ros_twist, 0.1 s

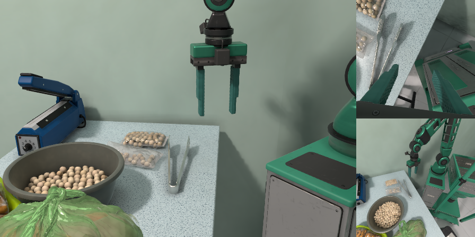R 519 198 151, 0 -1 -100, -47 -88 1, 70. Camera -93 787 439, 75 -57 -35, -61 -79 -1

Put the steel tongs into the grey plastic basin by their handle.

twist: {linear: {x: 0.028, y: 0.196, z: -0.105}, angular: {x: -0.02, y: -0.03, z: -0.35}}
gripper: {position: 0.070}
